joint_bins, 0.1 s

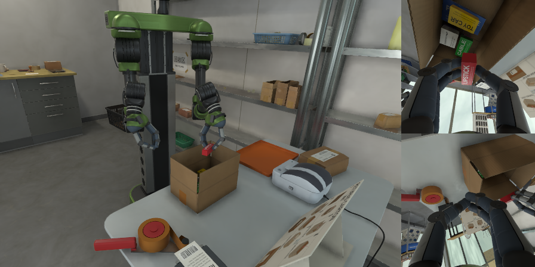R joints 13 4 135 -11 -106 -105, 509 -273 257, 45 38 -81, -20 92 33, 0, tips 0 -4 145, 12 4 146, -12 6 146. L joints -30 24 104 -24 -90 -123, 598 -51 243, 16 -29 -94, 88 48 0, 20, tips 0 19 145, 12 -18 146, -12 -18 146. Torso joints 558. Base. Camera 1298 -577 666, -76 52 -39, 55 84 4

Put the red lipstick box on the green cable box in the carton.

128 128 128 128 128 128 0 128 128 128 128 128 128 128 128 128 127 132 121 135 134 120 10 128 128 128 128 128 128 128 128 128 128 128 128 128
